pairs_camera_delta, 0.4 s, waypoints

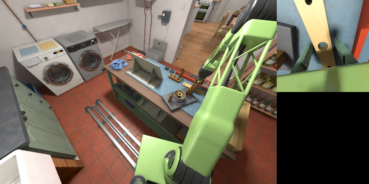R 589 -37 992, 0 63 77, 63 -60 49, 66. Base. Camera 766, 0 -63 -78

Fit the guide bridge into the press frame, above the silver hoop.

position x=+0 y=+0 z=+0 grip=-27 | base forward=+0 left=+0 turn_left=+0.0
